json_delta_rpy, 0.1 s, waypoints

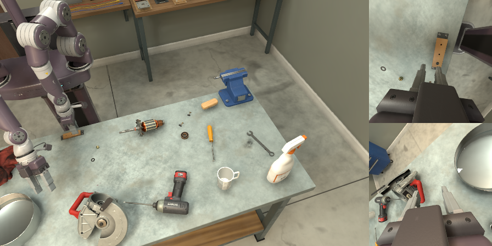R 620 -17 1073, 58 10 -81, -31 -89 -34, 56. L 264 75 962, 3 -2 -100, -100 3 -3, 26. Base. Camera 1205 388 2007, -60 16 -78, 30 95 -3

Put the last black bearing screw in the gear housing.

{"right": {"position": {"x": 0.9, "y": 0.5, "z": -0.5}}, "left": {"position": {"x": -16.3, "y": -5.4, "z": -12.0}, "rotation": {"roll": 0.8, "pitch": 1.8, "yaw": 2.1}}, "base": {"forward": 0.4, "left": 0.2, "turn_left": -0.1}}
